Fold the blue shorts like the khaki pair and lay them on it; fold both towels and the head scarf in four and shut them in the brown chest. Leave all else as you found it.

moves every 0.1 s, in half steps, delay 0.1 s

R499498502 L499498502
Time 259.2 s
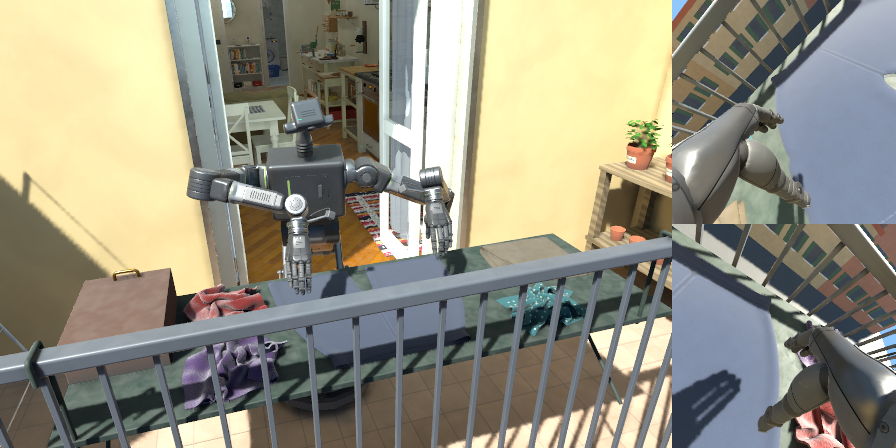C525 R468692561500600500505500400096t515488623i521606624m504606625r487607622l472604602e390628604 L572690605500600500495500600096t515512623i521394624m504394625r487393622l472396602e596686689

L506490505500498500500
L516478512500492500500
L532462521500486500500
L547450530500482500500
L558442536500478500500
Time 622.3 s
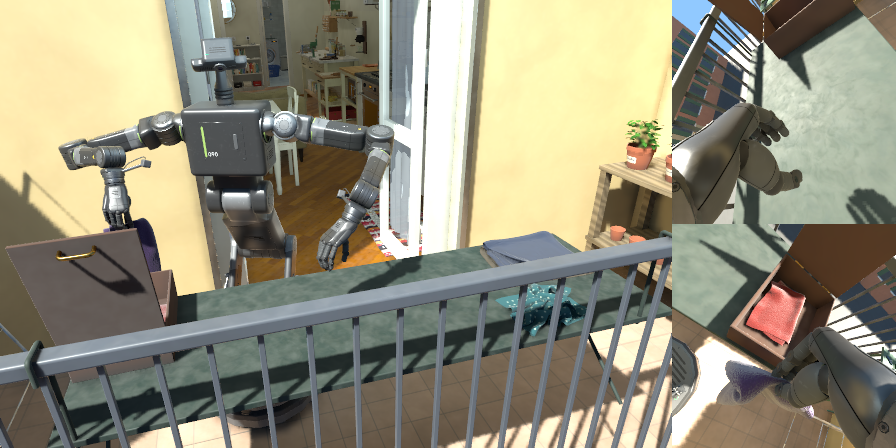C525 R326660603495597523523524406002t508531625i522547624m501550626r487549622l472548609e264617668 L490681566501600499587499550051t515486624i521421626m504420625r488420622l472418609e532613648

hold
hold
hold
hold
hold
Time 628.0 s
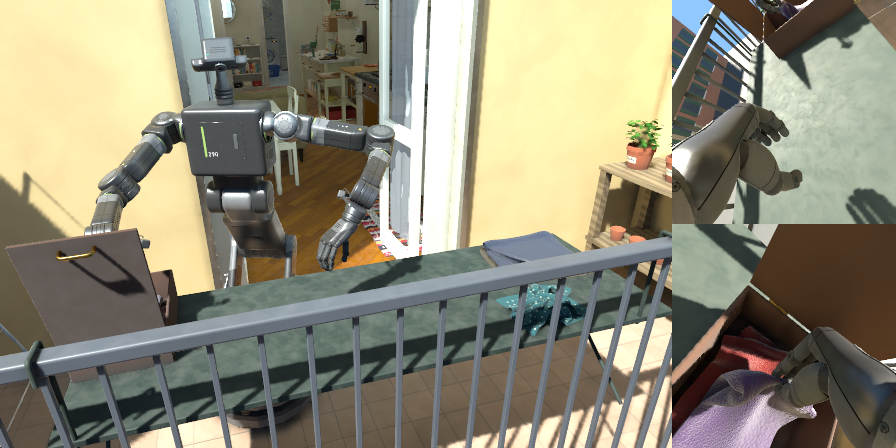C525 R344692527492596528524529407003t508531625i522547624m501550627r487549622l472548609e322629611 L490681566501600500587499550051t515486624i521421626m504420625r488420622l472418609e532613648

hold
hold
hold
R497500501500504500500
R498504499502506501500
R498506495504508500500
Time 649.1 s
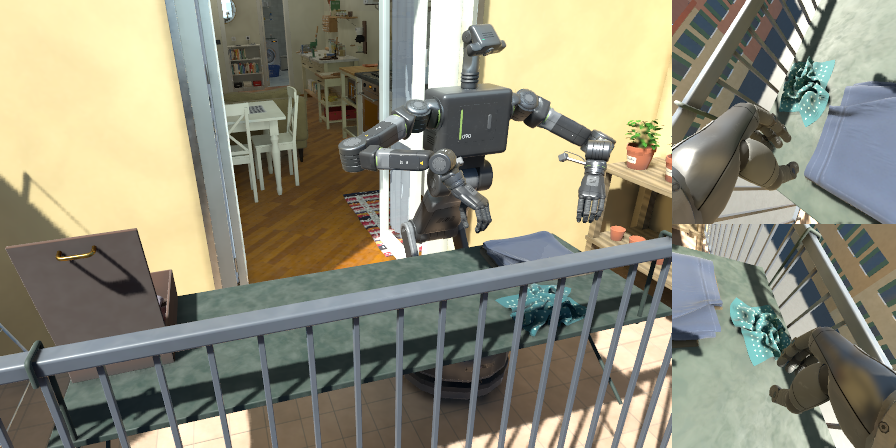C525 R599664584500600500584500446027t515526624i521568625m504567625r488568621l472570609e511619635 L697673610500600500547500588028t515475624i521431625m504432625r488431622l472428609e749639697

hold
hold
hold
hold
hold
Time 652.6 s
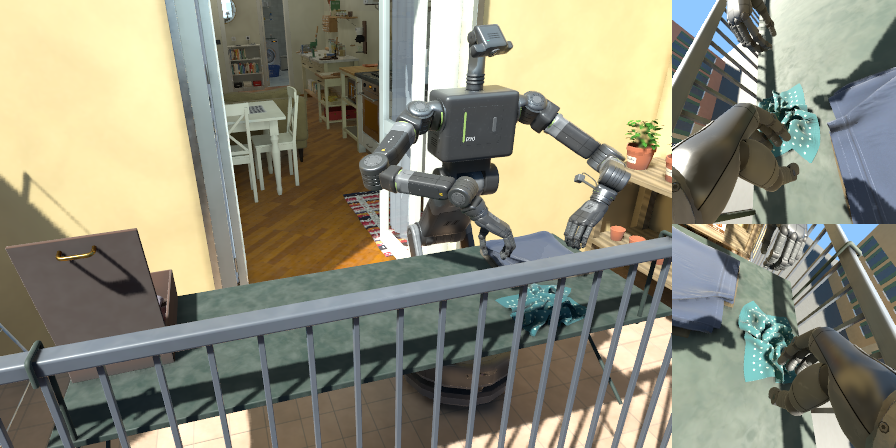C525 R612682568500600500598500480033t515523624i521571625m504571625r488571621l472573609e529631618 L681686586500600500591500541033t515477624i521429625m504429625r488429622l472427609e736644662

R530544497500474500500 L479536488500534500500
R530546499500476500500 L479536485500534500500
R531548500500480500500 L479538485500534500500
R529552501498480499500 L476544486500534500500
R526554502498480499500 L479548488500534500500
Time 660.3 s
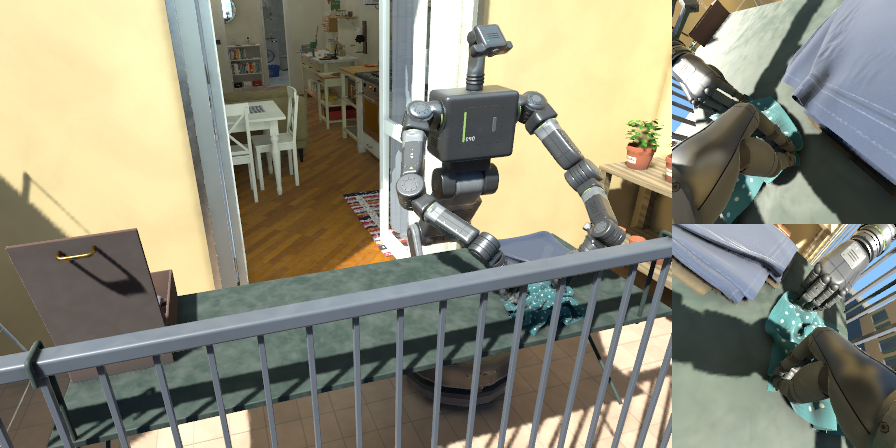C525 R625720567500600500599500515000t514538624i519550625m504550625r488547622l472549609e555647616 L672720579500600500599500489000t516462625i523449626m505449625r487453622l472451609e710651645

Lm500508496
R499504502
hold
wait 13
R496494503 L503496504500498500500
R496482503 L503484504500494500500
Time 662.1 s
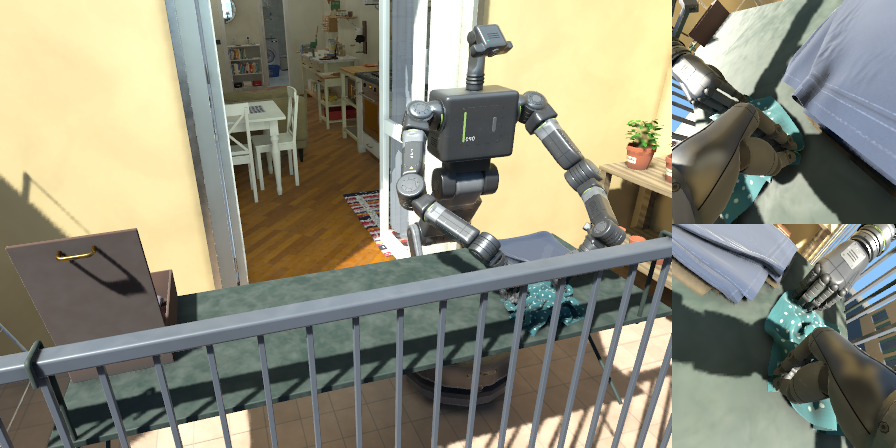C525 R625719567500600500599500515000t514538624i519550625m504550625r488547622l472549609e555647616 L672719579500600500599500489000t516459625i524449626m504449625r487453622l472451609e711651645

R497464501 L502466501500492500500
R498450499 L502450501500490500500
R496444498500500500500 L502442501500490500500
R494444499 L502444501500488500500
R496444498499500502500 L501444498500486500500
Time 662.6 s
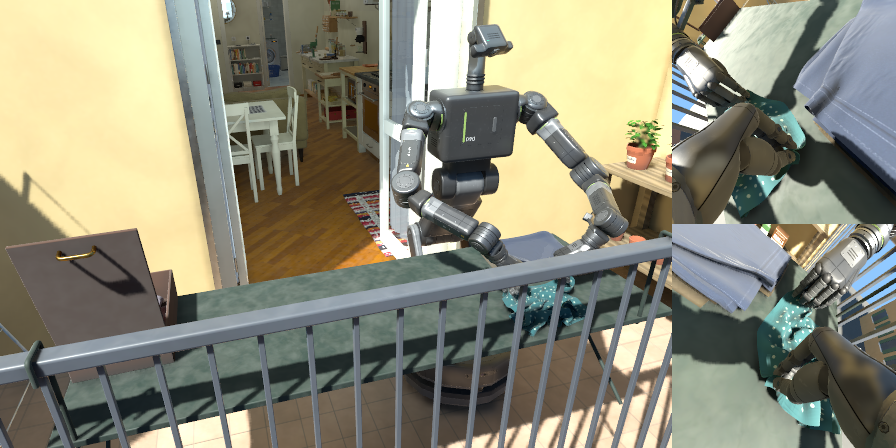C525 R624709567500600500599500515000t514538624i519550625m504550625r488547622l472549609e550643615 L673709579500600500600500497000t516458625i524449626m504449625r487453622l472451609e717649648

R495444497497502501500 L501446498498484499500
R495446497497504501500 L504444497498482499500
R493444496498504499500 L503446499497480501500
R493444496498504499500e479472492 L505444498496480500500
R491446496498504499500 L503446499496480500500
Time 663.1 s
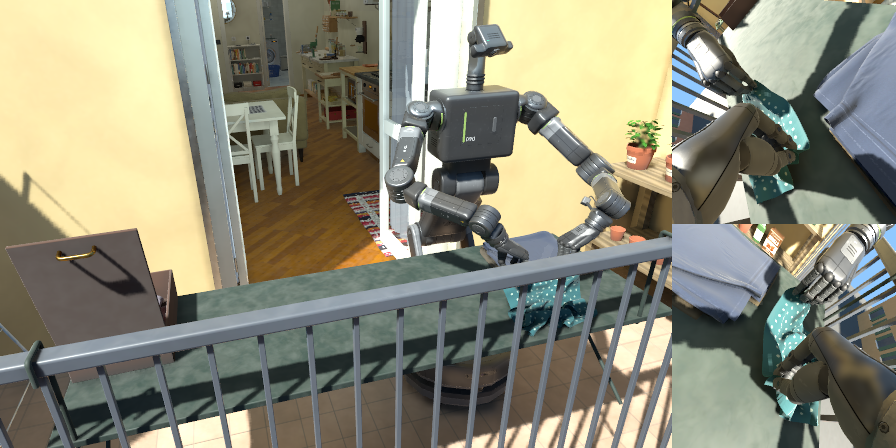C525 R623696565500600498599500512000t514538624i519550625m504550625r488547622l472549609e545638614 L673696578501600498599500513000t516458625i524449626m504449625r487453622l472451609e724647651

R491446496496504500500 L504446497496482498500
R491446496496504500500 L504448497498482499500e521480504
R489446495 L504446496498480499500
R487448494498504499500 L504448496497480501500
R487448494498504499500 L504448496496480500500
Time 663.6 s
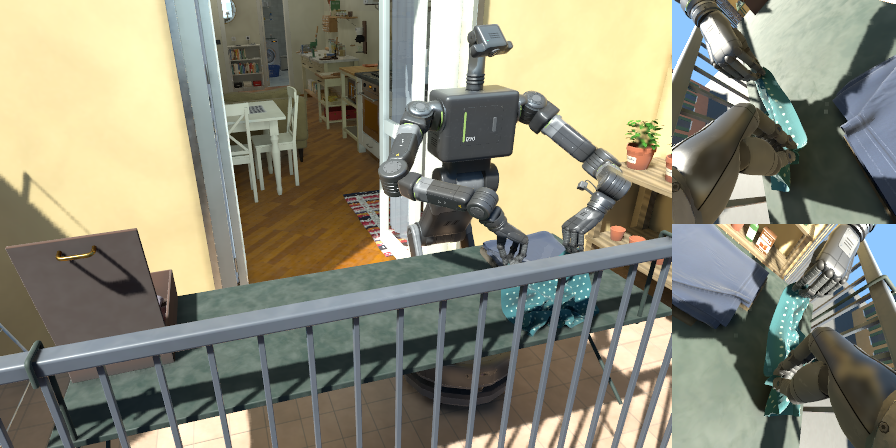C525 R620683563500600495600501509000t514538624i519550625m504550625r488547622l472549609e540632613 L675683577502600496596499529000t516458625i524449626m504449625r487453622l472451609e729643652

R487450494498504499500 L505450498496482500500
R489456495497504501500 L504454497496484498500
R493468496 L503468499498490499500
R496482500498502499500 L500482500500494500500
L502492501
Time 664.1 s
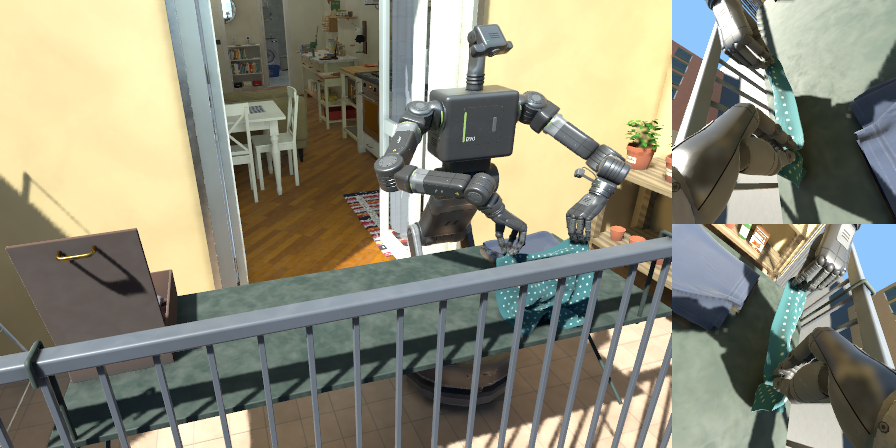C525 R618674562500600493600501506000t514538624i519550625m504550625r488547622l472549609e538628612 L675674576503600494592500540000t516458625i524449626m504449625r487453622l472451609e732641653

hold
R501498503
hold
hold
hold
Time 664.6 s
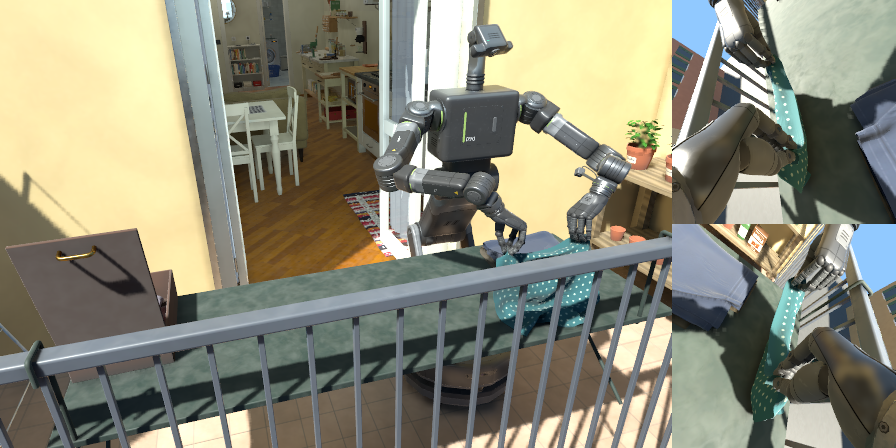C525 R618674562500600493600500506000t514538624i519550625m504550625r488547622l472549609e537628613 L676674576503600494592500540000t516458625i524449626m504449625r487453622l472451609e732640653

hold
hold
hold
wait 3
R499486502 L499488502498500499500
R499474502 L501474503
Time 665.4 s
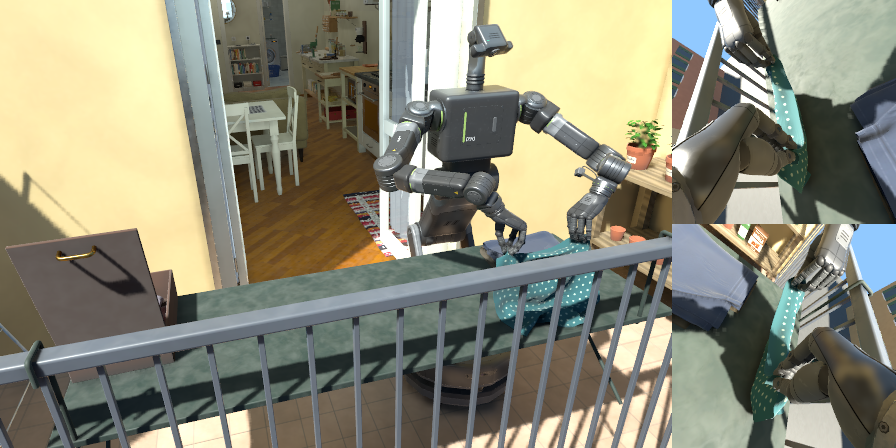C525 R618673562500600493600500506000t514538624i519550625m504550625r488547622l472549609e537628612 L675673576503600494592500540000t516458625i524449626m504449625r487453622l472451609e732640653

R497456501497500501500 L504456502
R497446501 L503446504498500499500
R497438501496500500500 L501438503496500498500
R499438502e495470493 L501436503
R498438504496498498500e495470493 L501438503498500499500
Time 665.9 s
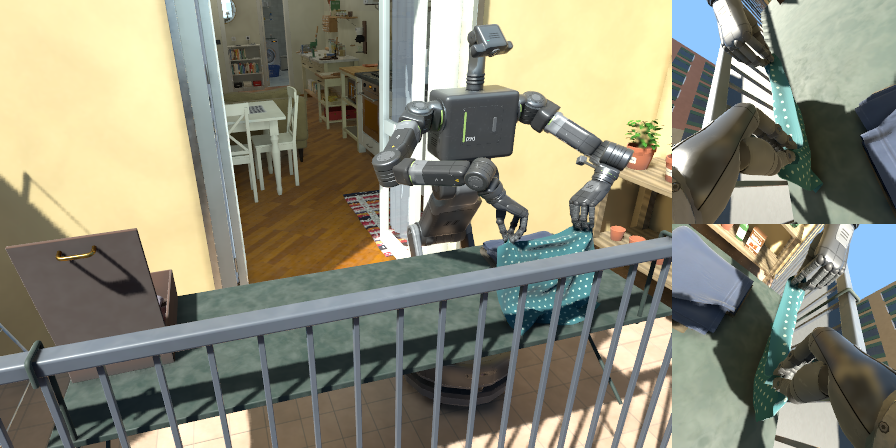C525 R618661562500600491600501506000t514538624i519550625m504550625r488547622l472549609e536623611 L676661576504600492592500540000t516458625i524449626m504449625r487453622l472451609e733635651

R499438502e499470493 L501440503498500499500
R499438502498500499500 L501438503
R499438502 L501438503498500499500
R498440504 L498438504
R498438504 L498438504
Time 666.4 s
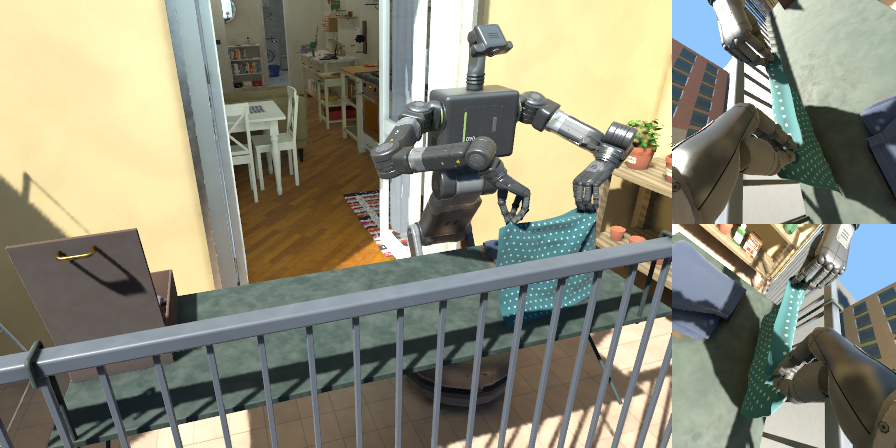C525 R618646562501599490600500506000t514538624i519550625m504550625r488547622l472549609e536616610 L676646576504599490592500540000t516458625i524449626m504449625r487453622l472451609e734629648

R500438504 L498438504
R500438504 L500440504
R500440504 L500438504
R500442504 L500442504
R500450504 L498450504
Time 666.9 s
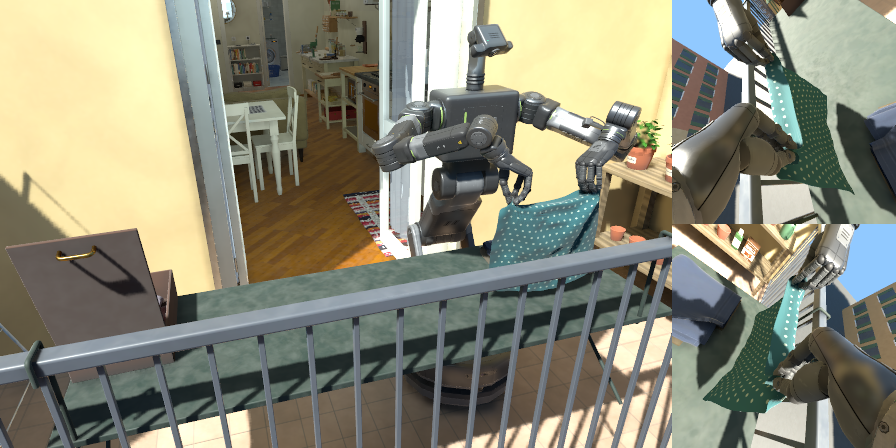C525 R618631562501599490600500507000t514538624i519550625m504550625r488547622l472549609e537609608 L676631576504599490592500540000t516458625i524449626m504449625r487453622l472451609e733622644

R500462504 L498464504
R498478504 L498478504
hold
hold
hold
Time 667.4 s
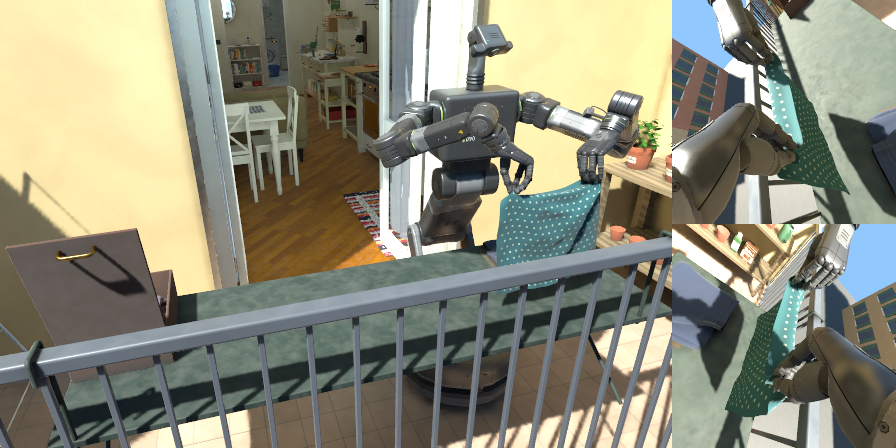C525 R617627562501599490600500507000t514538624i519550625m504550625r488547622l472549609e538607608 L676627577504599491592500540000t516458625i524449626m504449625r487453622l472451609e733619643

hold
R501498503
hold
hold
hold
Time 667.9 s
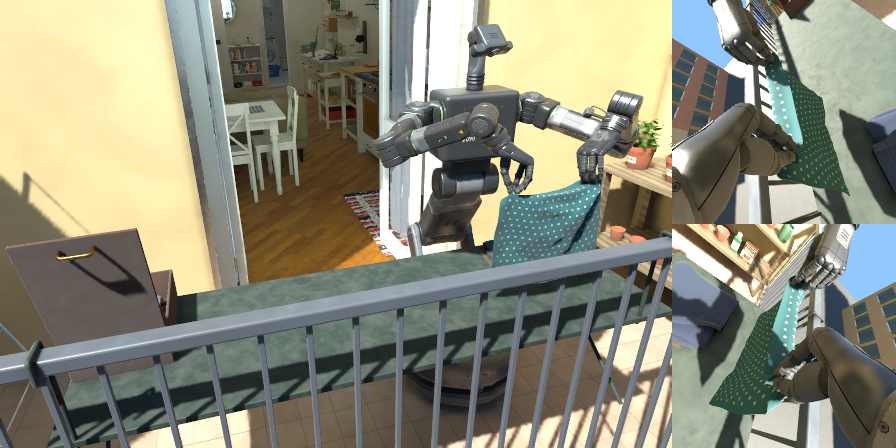C525 R618627562501599490600500506000t514538624i519550625m504550625r488547622l472549609e538607608 L676627577504599491592500540000t516458625i524449626m504449625r487453622l472451609e733619643

hold
hold
hold
hold
hold
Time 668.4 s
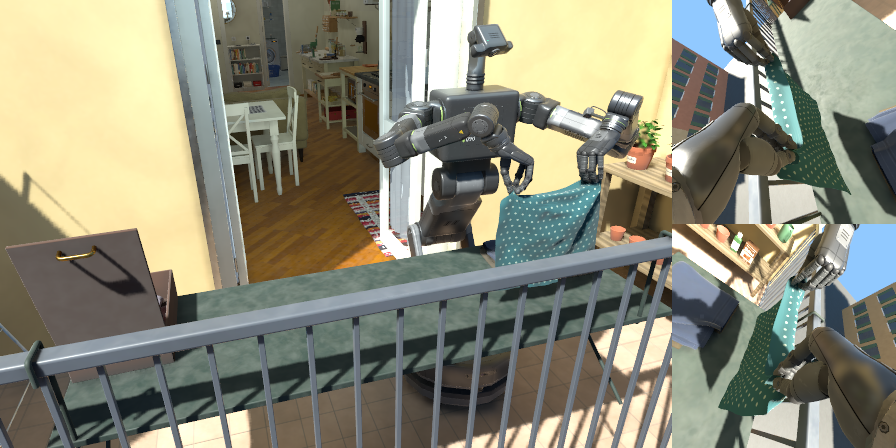C525 R618627562501599490600500506000t514538624i519550625m504550625r488547622l472549609e538607608 L676627577505599491592500540000t516458625i524449626m504449625r487453622l472451609e733619643

hold
hold
B500499500
B499495500
B496487500
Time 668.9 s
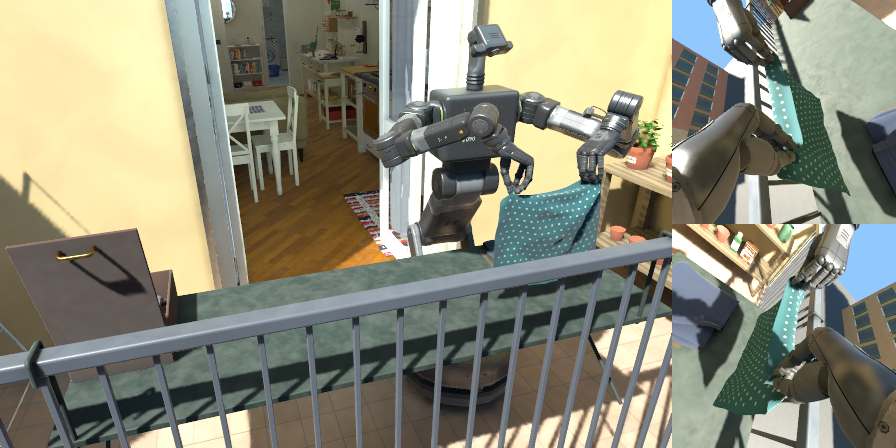C525 R617627562500599490600500506000t514538624i519550625m504550625r488547622l472549609e537607608 L676627577504599491592500540000t516458625i524449626m504449625r487453622l472451609e732619643

B494479500
B492471500
B490465500
B487458500
B485452500
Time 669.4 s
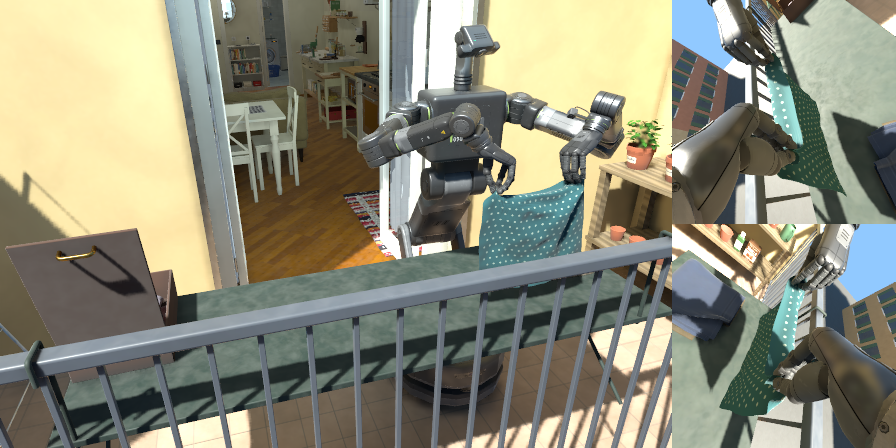C525 R601627564500599490600500506000t514538624i519550625m504550625r488547622l472549609e521607609 L659627578504599491592500540000t516458625i524449626m504449625r487453622l472451609e716619644

B484446501
B483442501
B482438500
L497498501 B481435500
B480432500
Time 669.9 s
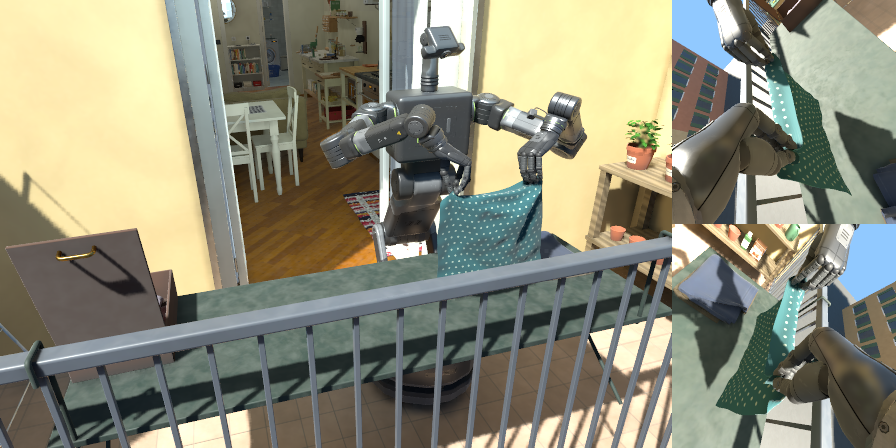C525 R570627567500599490600500507000t514538624i519550625m504550625r488547622l472549609e490607612 L628627582504599491592500540000t516458625i524449626m504449625r487453622l472451609e684619648

B480432500
B480431500
B480432501
L502498501 B480432501
B481435500
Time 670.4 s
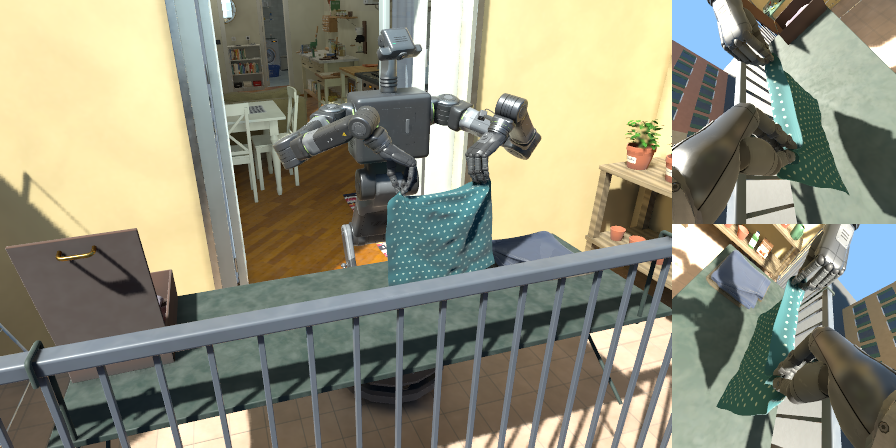C525 R533627571501599490600500507000t514538624i519550625m504550625r488547622l472549609e453607616 L592627586505599491591500540000t516458625i524449626m504449625r487453622l472451609e648619652

B482439500
B483443500
B484447501
B486452500
B488458500
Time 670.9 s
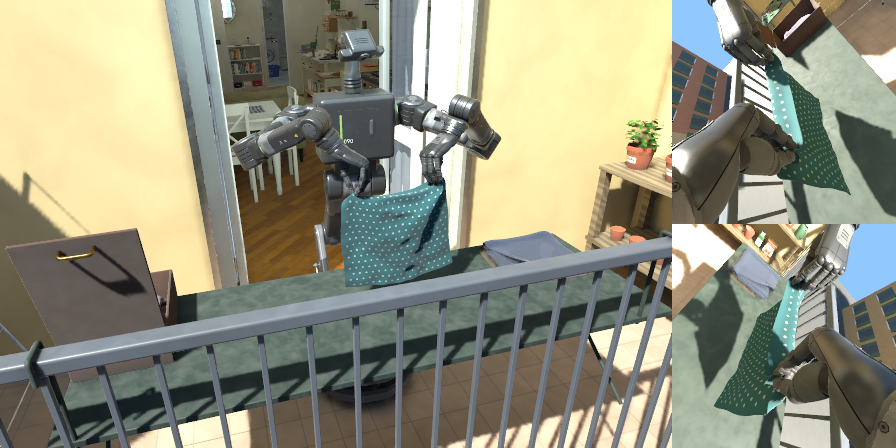C525 R503627574501599490600500507000t514538624i519550625m504550625r488547622l472549609e423607619 L561627589505599491591499540000t516458625i524449626m504449625r487453622l472451609e618619655

B490465500
B492472500
B494480500
B496488500
hold
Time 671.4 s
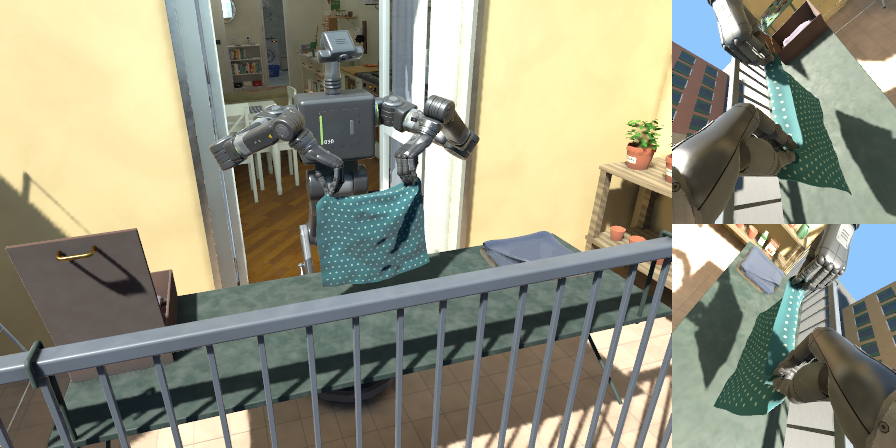C525 R489627576501599490600500507000t514538624i519550625m504550625r488547622l472549609e410607620 L547627590505599491591499540000t516458625i524449626m504449625r487453622l472451609e604619657

hold
hold
hold
hold
hold
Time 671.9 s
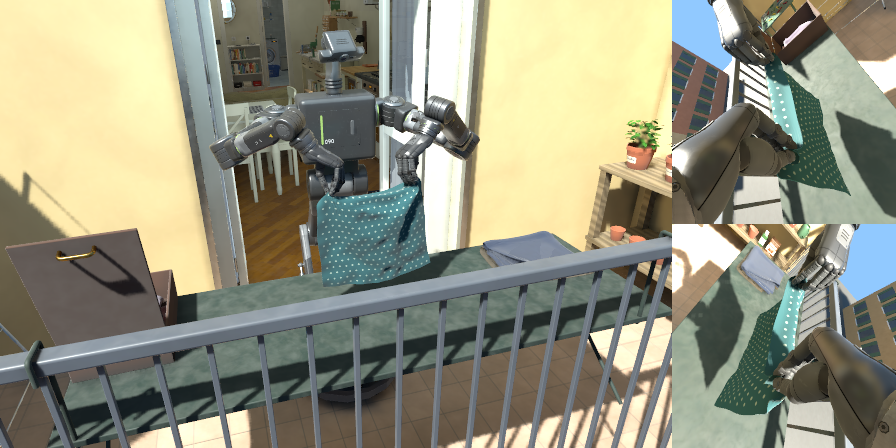C525 R490627576500599490600500507000t514538624i519550625m504550625r488547622l472549609e410607621 L548627590504599491591500540000t516458625i524449626m504449625r487453622l472451609e604619656

hold
hold
hold
hold
hold
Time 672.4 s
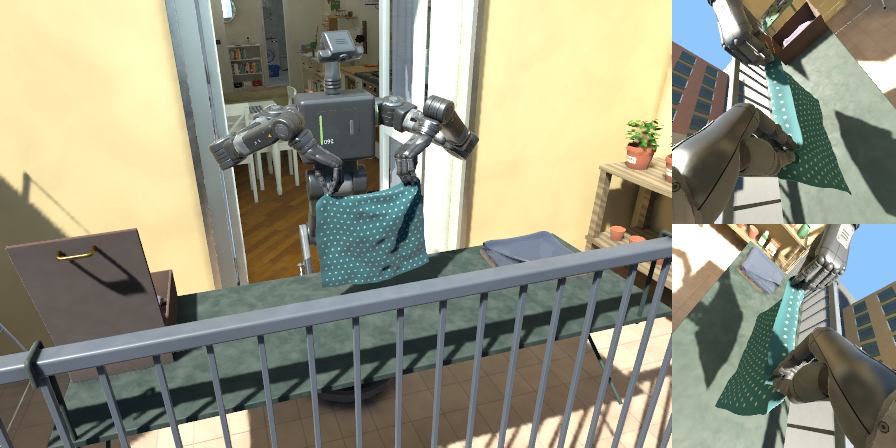C525 R489627576501599490600500507000t514538624i519550625m504550625r488547622l472549609e409607621 L548627590505599491591500540000t516458625i524449626m504449625r487453622l472451609e604619657

hold
hold
hold
hold
hold
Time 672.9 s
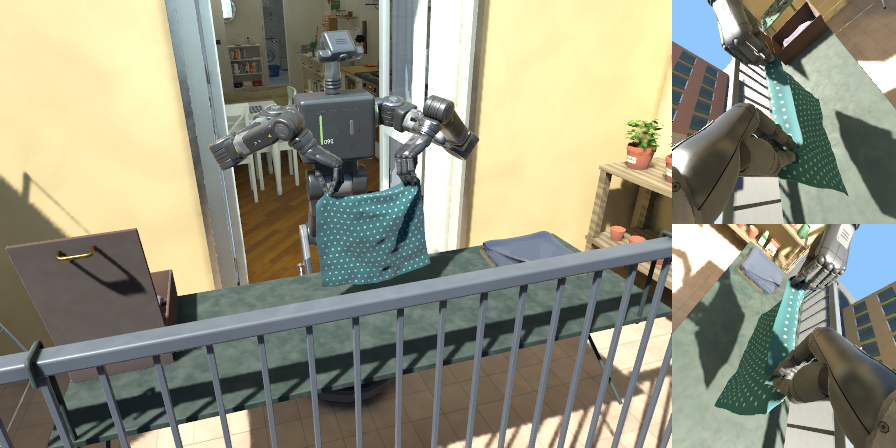C525 R489627576501599490600500507000t514538624i519550625m504550625r488547622l472549609e409607621 L548627590505599491591500540000t516458625i524449626m504449625r487453622l472451609e604619657

hold
hold
hold
hold
hold
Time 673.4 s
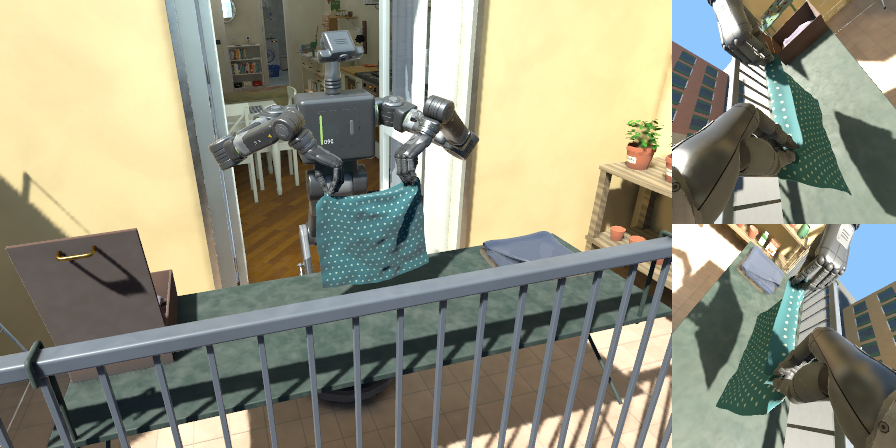C525 R489627576501599490600500507000t514538624i519550625m504550625r488547622l472549609e409607621 L548627590505599491591500540000t516458625i524449626m504449625r487453622l472451609e604619657

hold
R499500511 L499500511
R496502522 L496502521
R490504533 L492504534502500501500
R488506541503500499500 L489506544
R488508546 L490508547502500501500
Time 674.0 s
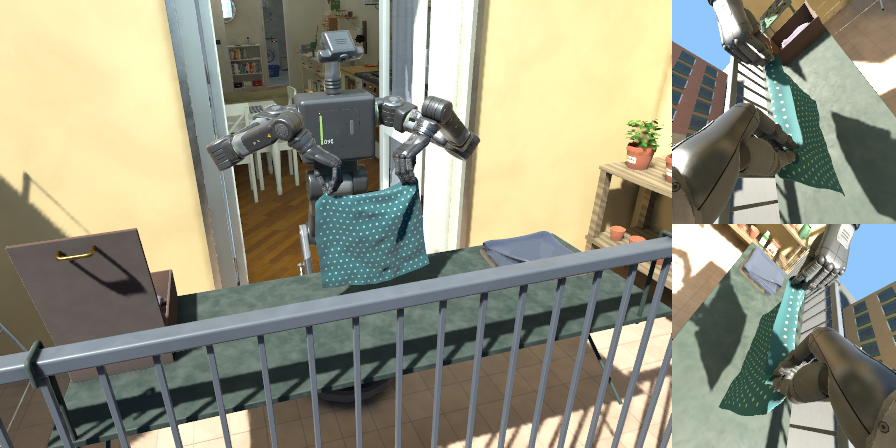C525 R488628581501600490600500507000t514538624i519550625m504550625r488547622l472549609e406609623 L547628596504600491591500540000t516458625i524449626m504449625r487453622l472451609e606621659

R488512546504500500500 L490510547502500501500
R488514546 L491514545504500502500
R489516544 L488514546
R489516544502500501500 L489516544
R489518544 L489516544502500501500
